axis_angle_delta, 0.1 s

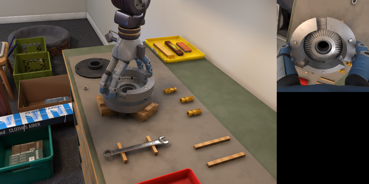R 820 211 94, -1 0 -100, 87 49 -1, 126, tips 19 -83 140, 18 85 139, -18 85 139, -18 -84 139. Base. Camera 617 -377 483, 31 77 -56, 94 -35 4

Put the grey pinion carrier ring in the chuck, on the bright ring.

rotation: 0.19 -0.96 -0.18 0.1; thumb: -0.1 2.3 0.8; index: 0.0 -3.8 1.1; middle: 0.0 -3.8 1.1; ring: 0.0 3.8 1.1
